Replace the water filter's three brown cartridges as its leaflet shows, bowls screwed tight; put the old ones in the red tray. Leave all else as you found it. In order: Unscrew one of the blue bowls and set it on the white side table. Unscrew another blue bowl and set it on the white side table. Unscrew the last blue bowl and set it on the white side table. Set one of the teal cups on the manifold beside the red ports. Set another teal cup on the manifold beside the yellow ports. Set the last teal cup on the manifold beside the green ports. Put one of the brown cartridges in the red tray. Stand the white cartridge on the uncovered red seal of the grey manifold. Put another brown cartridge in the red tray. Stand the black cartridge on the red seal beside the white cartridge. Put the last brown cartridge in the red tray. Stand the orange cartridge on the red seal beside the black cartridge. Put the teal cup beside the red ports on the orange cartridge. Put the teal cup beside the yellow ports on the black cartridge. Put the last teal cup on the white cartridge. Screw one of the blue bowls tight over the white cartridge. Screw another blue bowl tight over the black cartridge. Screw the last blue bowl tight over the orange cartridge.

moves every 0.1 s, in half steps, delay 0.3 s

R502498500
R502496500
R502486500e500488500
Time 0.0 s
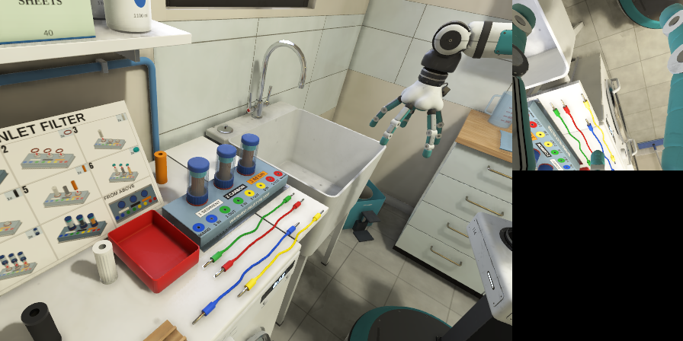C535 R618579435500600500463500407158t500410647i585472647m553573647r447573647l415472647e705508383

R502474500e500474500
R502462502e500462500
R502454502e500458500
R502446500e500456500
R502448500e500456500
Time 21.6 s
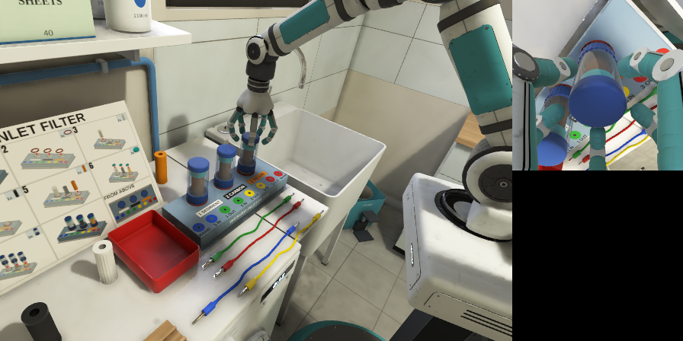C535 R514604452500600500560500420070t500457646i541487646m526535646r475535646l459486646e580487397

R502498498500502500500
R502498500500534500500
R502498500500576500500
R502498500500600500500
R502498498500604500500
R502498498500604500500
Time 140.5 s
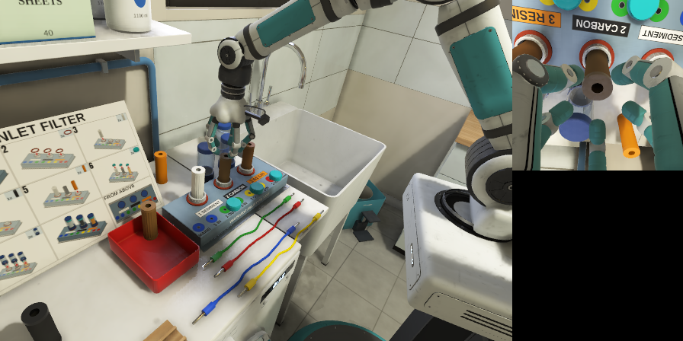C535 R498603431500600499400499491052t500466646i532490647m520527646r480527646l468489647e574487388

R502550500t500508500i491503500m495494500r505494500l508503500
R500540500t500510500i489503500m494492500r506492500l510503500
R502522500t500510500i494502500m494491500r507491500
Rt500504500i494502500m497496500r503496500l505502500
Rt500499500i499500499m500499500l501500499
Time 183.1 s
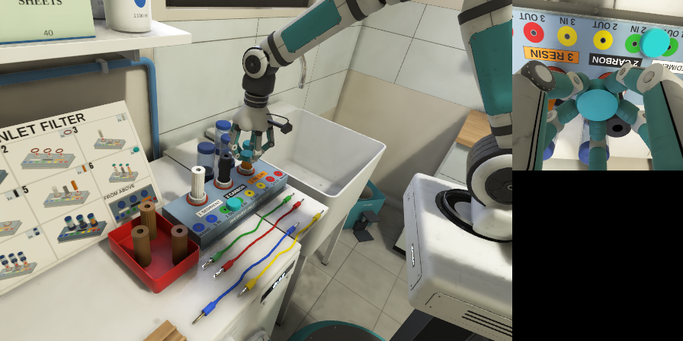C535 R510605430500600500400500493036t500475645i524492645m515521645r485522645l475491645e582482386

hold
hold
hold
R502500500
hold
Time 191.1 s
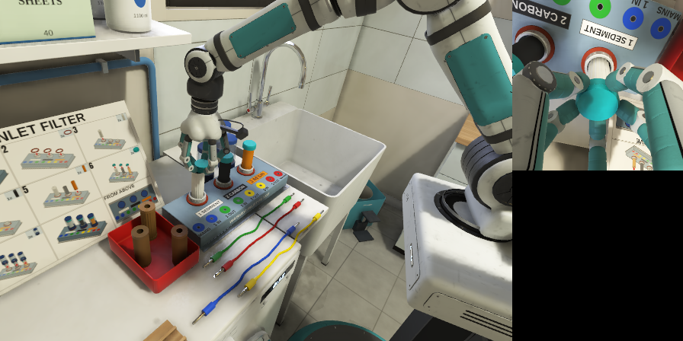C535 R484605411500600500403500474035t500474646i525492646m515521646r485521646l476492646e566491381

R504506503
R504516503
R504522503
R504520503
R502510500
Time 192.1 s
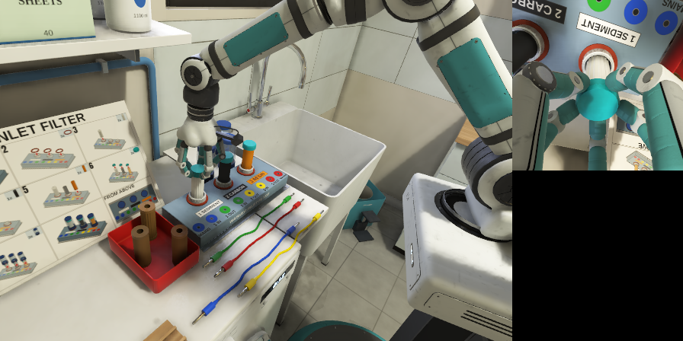C535 R482610411500600500403500474035t500474646i525492646m515521646r485521646l476492646e563494382

Rt500499500i500499500m499500500r499500500l500499500
Rm500501500l499500500
Rt500499500i501500500r500501500
Rm501500500l500500499
Rt500497500i502499500m502502500r499502500l498499500
Rt500494500i506498500m504505500r496505500l494498500
Rt500494500i507498500m504505500r496505500l493497501
R502496500i504499500l495498500
Rl498499500
hold
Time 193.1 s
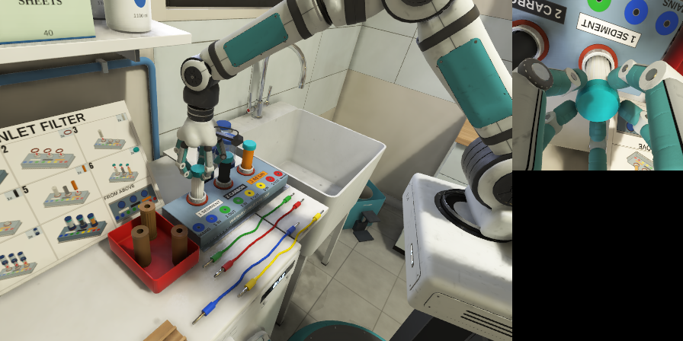C535 R482610411500600500403500474045t500469646i529490646m518525646r483524646l472491646e563494382

hold
R504478503t500496500i504499500m502503500r498503500l496499500
R505458505500496500500t500492500i507498500m504506500r496506500l493498500
R511458518500482502500t500491500i508497500m505507500r495507500l492497500
R519474538500470502500i506498500
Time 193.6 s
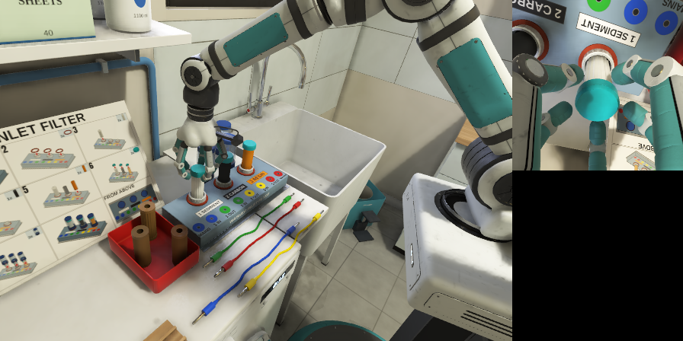C535 R482610411500600500403500474054t500465646i533489646m521528646r480528646l467489646e563494382

R530482565500464502500
R536484587499462504500
R529490600499460504500
R512498602502460500500
R489512598502462498500
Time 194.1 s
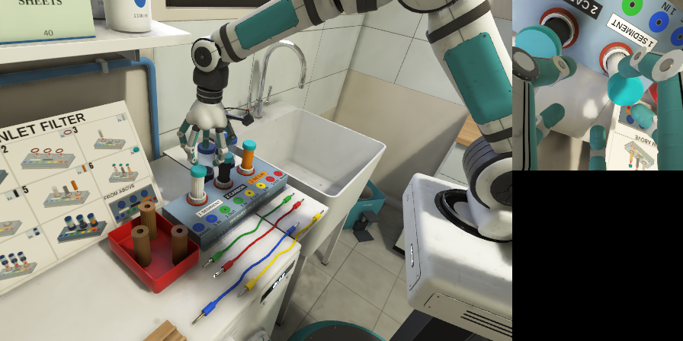C535 R485602419499600500410499456071t500456646i541487647m526535646r475535646l459486646e568490384

R470522590503462496500
R470532568501462496500
R477534542500464498500
R488520518502478500500
R499506504502492500500
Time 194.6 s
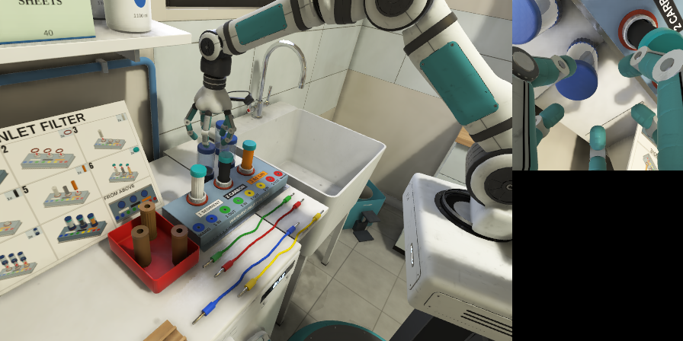C535 R484604447499600499434499425072t500456646i542486647m526536646r474535646l458486646e565499396

R502496498
hold
R500500500t500501500i498501500m499499500r501499500l501501500
R502518500t500504500i495502500m497496500r502496500l504502500
R502534500t500506500i494502500m496495500r503495500l506502500
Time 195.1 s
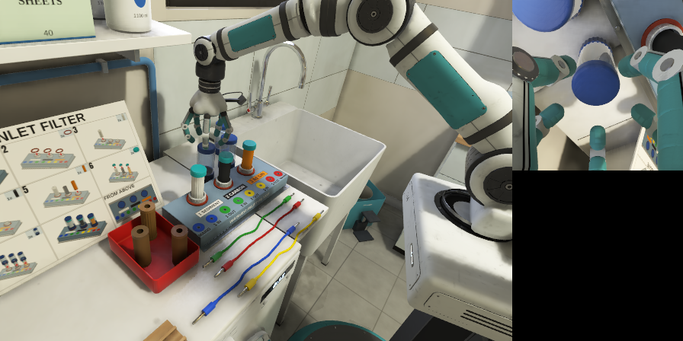C535 R482608451500600500445500416072t500456646i542486647m526536646r474535646l458486646e561507400

R502538500t500508500i492503500m495493500r505493500l508503500
R502532500t500510500i491503500m494492500r506492500l509503500
R504518501t500504500i495501500m497496500r503497500l504501500
Ri495501500m497496500r503497500l504501500
Rt500503499i495502498m497496498r503496499l504501499
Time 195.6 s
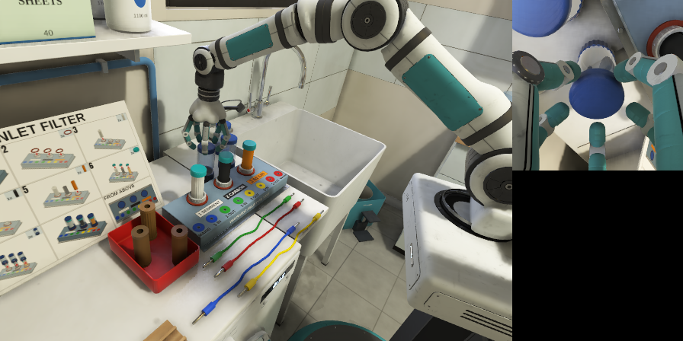C535 R481615451500600500445500416058t500463646i535489647m522530647r478530646l465489646e560509401

Rt500510497i486504495m492489495r508489495l513504495
Rt500516494i479507490m488482491r513483491l521507491
Rt500516493i477507489m487481490r513482490l522507490
R502498498r513482490
R500482498
R498462500500498500500
R492430500502484502500
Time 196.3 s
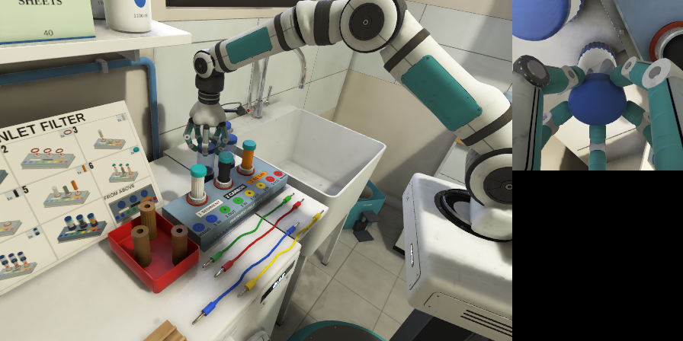C535 R482616451500600500445500416049t500467646i531490646m519526646r481526646l469490646e559510401

R487408502500468502500
R490396498500462500500
R502396492500460500500
R522402480500460500500
R542412465500460500500
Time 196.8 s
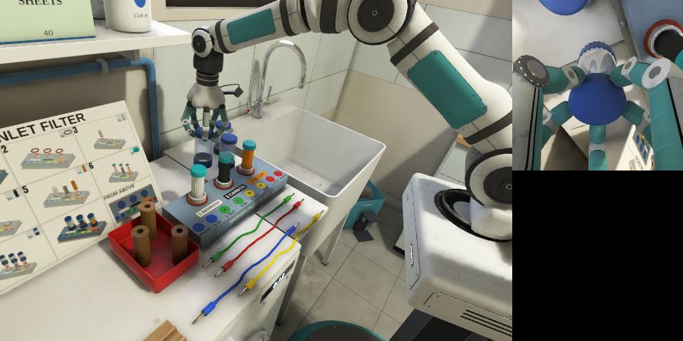C535 R479601451499600500459500409049t500467646i531490646m519526646r481526646l469490646e561506400

R550430443500462500500
R548450424500462500500
R530470410500460500500
R509482402498460498500
R485494401498462498500
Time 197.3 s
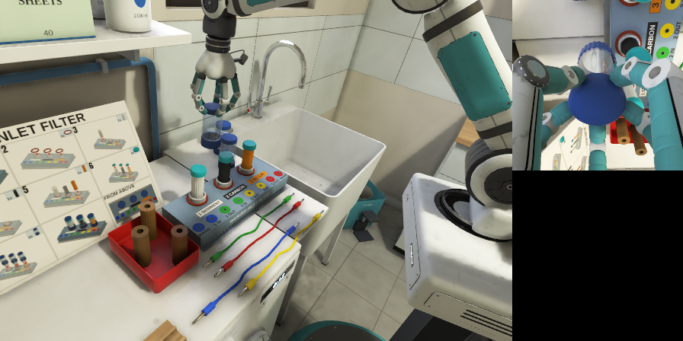C535 R486580443499600500491500400049t500467646i531490646m519526646r481526646l469490646e571491392

R468502406500462500500
R464510424500462500500
R470514447498464500500
R483510474498476500500
hold
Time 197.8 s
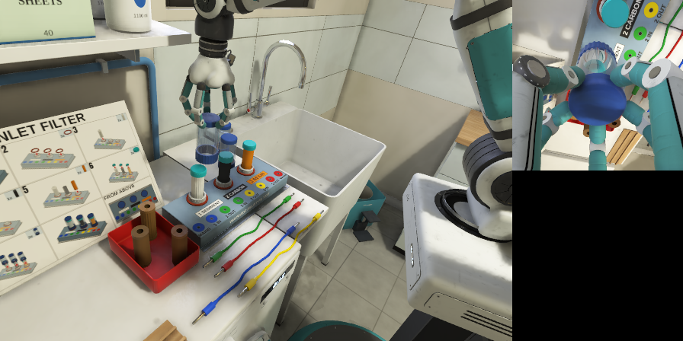C535 R485577416500600500531501405049t500467646i531490646m519526646r481526646l469490646e576483380

hold
hold
hold
hold
R504512503
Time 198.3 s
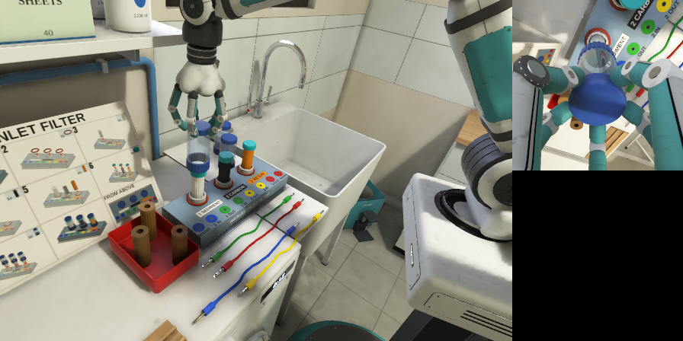C535 R481578411500600500544500410049t500467646i531490646m519526646r481526646l469490646e573485378

R504528503
R504548501m487482490r512481490l522506490
R504564501
R504574501
R504576501
R504560501
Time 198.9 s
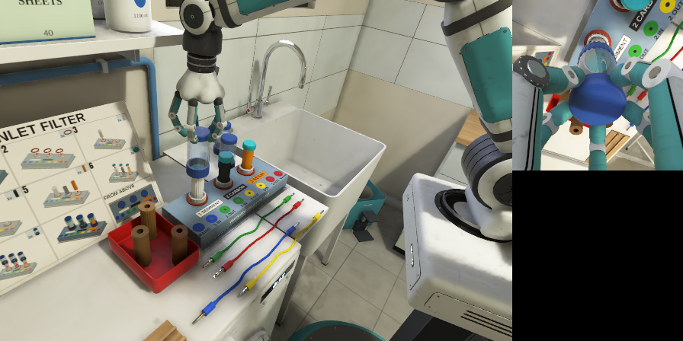C535 R481584411500600500544500410049t500467646i531490646m519526646r481526646l469490646e571486379

R504538501500508502500
R502516500500544502500
R504504501500582500500
R502502500500600500500
R502502500500604500500
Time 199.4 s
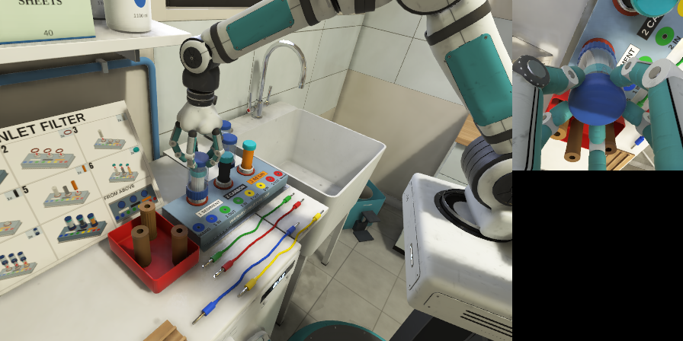C535 R481602411500600500542500409049t500467646i531490646m518526646r480526646l469490646e566491381

R502502500500606500500
R502502502500606500500
R502502502500606500500
R502502502500606500500
R502502500500606500500
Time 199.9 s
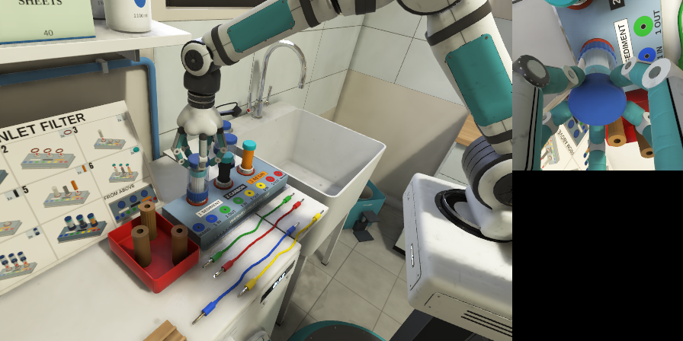C535 R482602411499600500458500409049t500467646i531490646m519526646r481526646l469490646e566491381

R502502500500606500500
R502502502500604500500
R502502502500604500500
R504502501500606500500
R504502501500606500500
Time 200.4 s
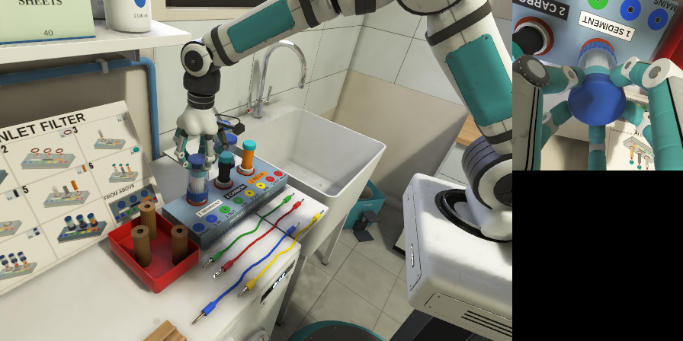C535 R481602411499600500401499484048t500467646i531490646m519526646r481526646l469490646e566491380

R504502501498606500500
R504502501498606500500
R502502500500606500500
R502502500500606500500
R502502500500606500500
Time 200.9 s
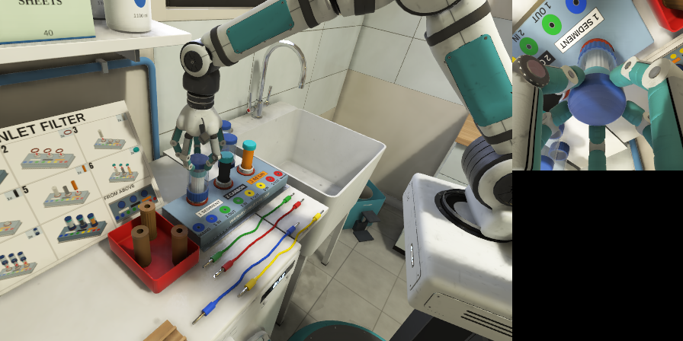C535 R481602411500600500430500572048t500467646i531490646m519526646r481526646l469490646e566491381

R502502500500606500500
R502502500500604500500
R502502500500604500500
R502502500500606500500t500512495i482506492m490486493r510486493l518505492
R502502500500606500500t500505499i493502498m496494498r504494498l507502498
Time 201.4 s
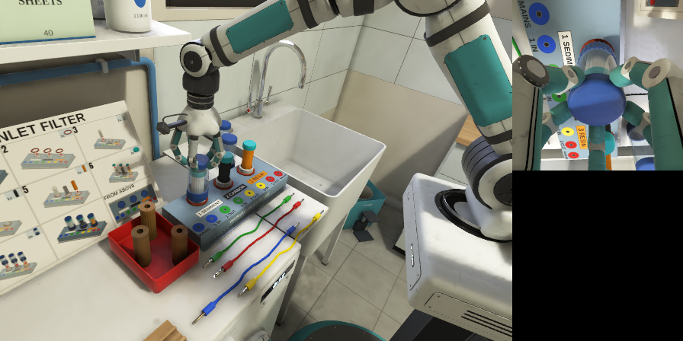C535 R481603411500600500520500598048t500467646i531490646m518526646r480526646l469490646e566491381

R502502500500606500500t500499500i500499500m500500501r500500501l500500501
R502502500500606500500i501500500m501500500r499500500l499500500
R502504500500604500500t500499500i501500500m500500499
R502502500500574500500t500499500m500500499r500500499l500499499
R502502500500534502500t500497500i502499500m501502500r499501500l498499500
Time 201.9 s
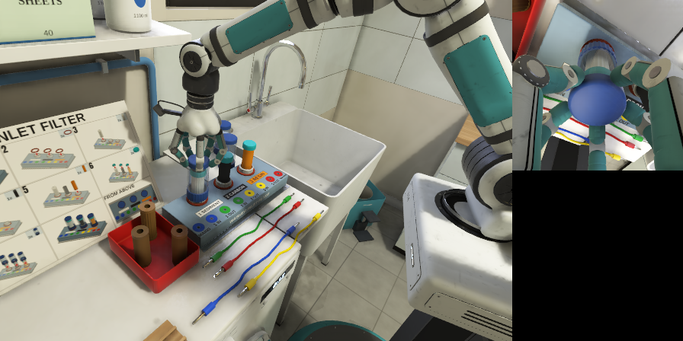C535 R481603411501600500588499548050t500467646i531490646m519527646r480527646l468490646e566491381

R502500500t500493500i507497500m504506500r496505500l494497500
Rt500493500i509497500m506508500r494507500l492497500
Ri507498500l494498500
R504498501500498500500i503499500m502503500r498503500l497499500
R504498501500470500500
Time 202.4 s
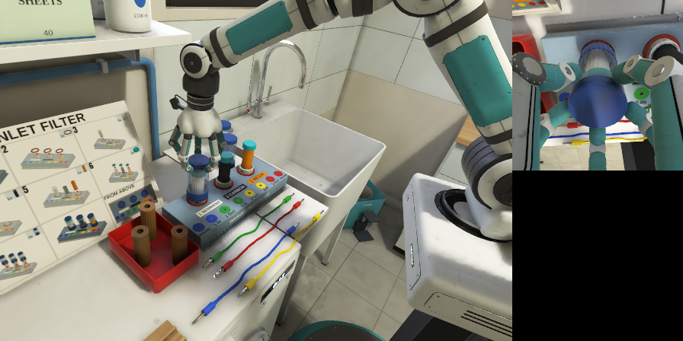C535 R481603411500600500599500487058t500462646i535489647m521530646r478529646l465489646e566491381

R504498501500428500500
R502498500500402500500
R502498500500396500500
R502498500500396500500
R502498500500396500500
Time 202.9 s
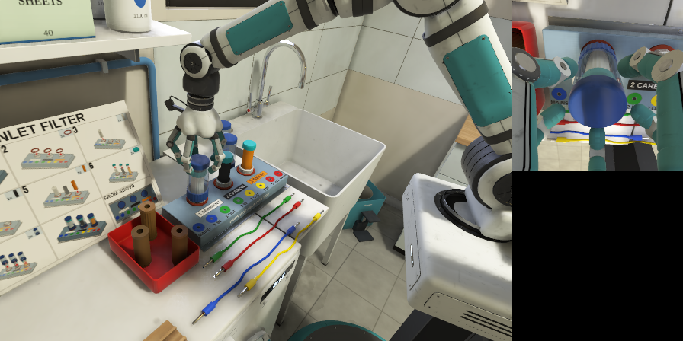C535 R481603411500600500599500512070t500458646i541487647m525535646r474535646l459487646e566491381

R502498500500396500500
R504498501500396500500
R504498501498396500500
R504498503498396500500
R502498502500396500500
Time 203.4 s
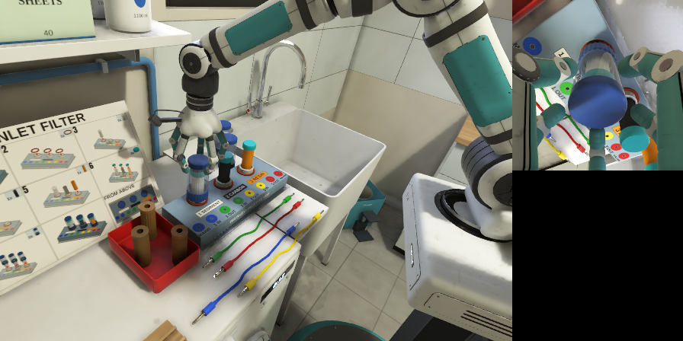C535 R481603411500600500546499589070t500458646i541487647m525535646r474535646l459487646e565491381

R502498500500394502500
R502498500500394500500
R504498501500396500500
R502500500500396500500
R502498500500396500500
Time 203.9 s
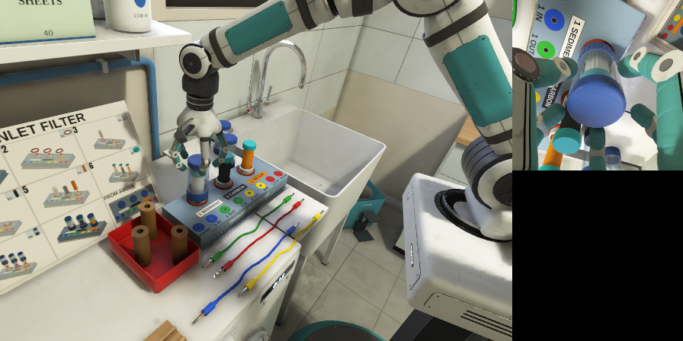C535 R481603411500600501462500593070t500458646i541487647m525535646r474535646l459487646e566491381

R502498500500396500500
R504498501500396500500
R504498503500396500500
R502498502498396500500
R502498500498396500500
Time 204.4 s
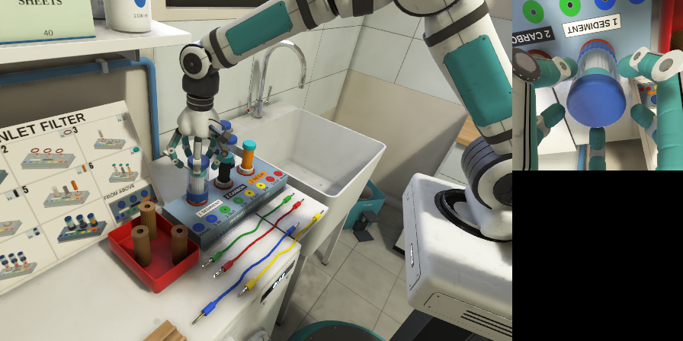C535 R481603411500600501401500512070t500458646i541487647m525535646r474535646l459487646e566491380

R504500501500396500500
R504498501500394500500
R502498500500394500500
R502498500500396502500
R502498500500396502500i499500500
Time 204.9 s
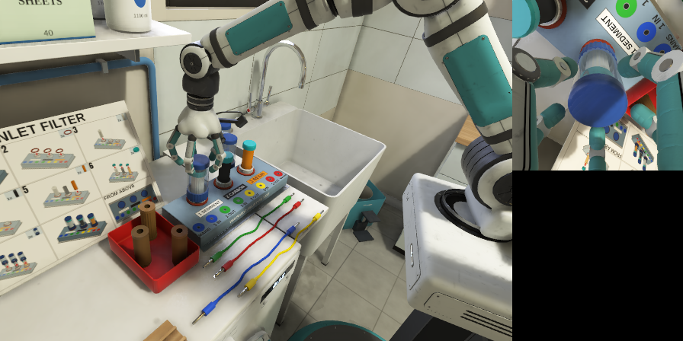C535 R481604411500600500434500425070t500458646i541487647m525535646r474535646l459487646e566491381

R504498501500396500500t500503500i496502500m498497500r502497500l503501500
R504498501500398500500t500507500i493503500m496494500r504495500l507502500
R502498500500458500500t500510500i490503500m494492500r506492500l510503500
R502498502500542500500t500510500i495501500m494491500r507492500l510503500
R502500500500592500500t500504500i495502500m498497500r503497500l504502500
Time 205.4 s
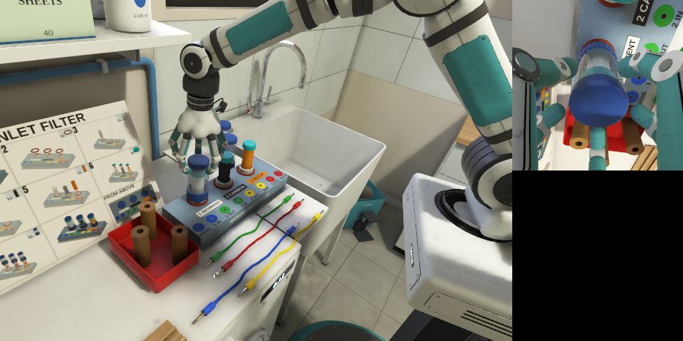C535 R481604411500600500515500401070t500458646i540487647m525535646r474535646l459487646e565491381

R504500501500606500500t500501500i499501499r501500500
R504500501500608500500t500513494i481507491m488485492r510485492l517505492
R502500500500608500500t500524488i467512481m479472482r519473482l532510482
R502498498500608500500t500530483i460514474m475466474r524466474l539512474
R502496498500608500500t500530482i460515473m475466473r524466474l539513473
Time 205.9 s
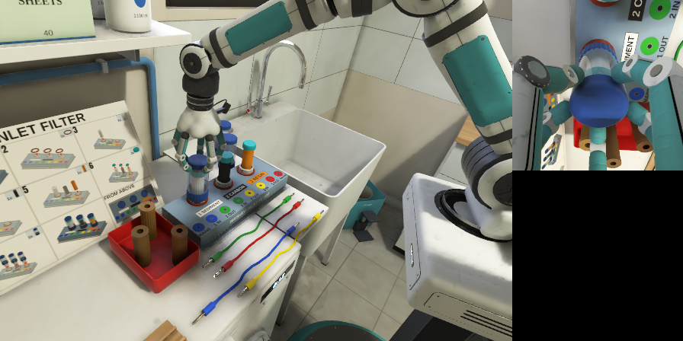C535 R481604411500600500494500400053t500466647i533488647m521529647r480528647l468490647e565492381

R502496500500608500500t500531482l539514473
R500496500500608500500
R500494500500608500500t500530483r523466474
R500494500500606500500
R500496500500606500500
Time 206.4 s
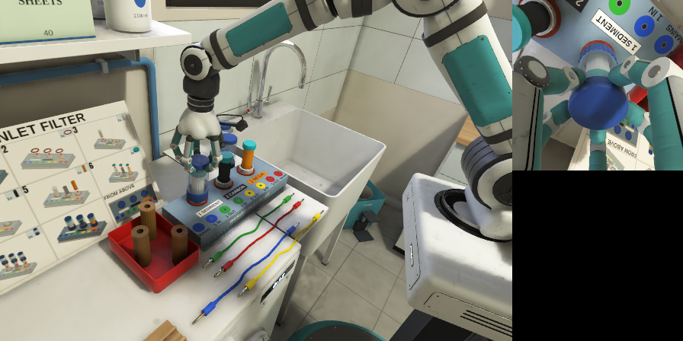C535 R482604411500600500413500451048t500469645i530489646m519526646r481526645l470490645e565492381

R500494500500608500500
R500494500500608500500
R500496500500608500500
R500494500500608500500
R500494502500608500500
